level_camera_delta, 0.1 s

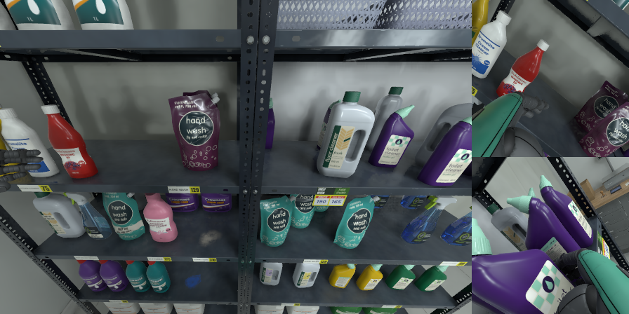R 808 224 406, 1 25 97, 100 0 -2, 83, tips 15 -3 124, 21 95 126, 3 95 126, -12 95 122, -27 93 108. L -386 147 240, 80 26 55, 57 0 -82, 96, tips 15 17 120, 21 -109 123, 4 -112 123, -13 -112 119, -28 -109 99. Base. Camera 299, 0 46 89, 100 0 0

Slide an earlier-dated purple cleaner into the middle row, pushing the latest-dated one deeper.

R500499497500500500503t500498501i500504500m500505500r500505500l500504498 L500500500500500500499t500501500i500499498r500501500l500500500 B500500500
